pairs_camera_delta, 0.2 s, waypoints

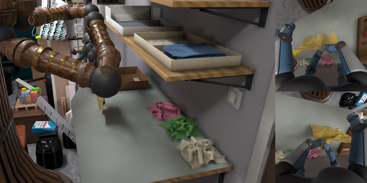R -207 -93 1322, -6 80 60, 34 -55 76, 0, tips 0 -1 177, 115 0 177, 2 17 175, -116 0 177. L -243 -171 1485, 5 98 20, -65 -12 75, 0, tips 0 19 175, 116 0 177, 2 -1 177, -116 0 177. Camera 1552, 3 -91 -41

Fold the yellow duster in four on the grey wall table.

R: position x=+0 y=-16 z=-8 rotation rx=+0.3 ry=-0.6 rz=+0.9 thumb thumb_x=+0 thumb_y=+25 thumb_z=-19 index index_x=+1 index_y=+0 index_z=+0 middle middle_x=-2 middle_y=-34 middle_z=-25 ring ring_x=+0 ring_y=+0 ring_z=+0 | L: position x=+0 y=-18 z=-7 rotation rx=-0.7 ry=-0.2 rz=+1.0 thumb thumb_x=+0 thumb_y=-21 thumb_z=-14 index index_x=+0 index_y=+0 index_z=+0 middle middle_x=-2 middle_y=+36 middle_z=-31 ring ring_x=+0 ring_y=+0 ring_z=+0
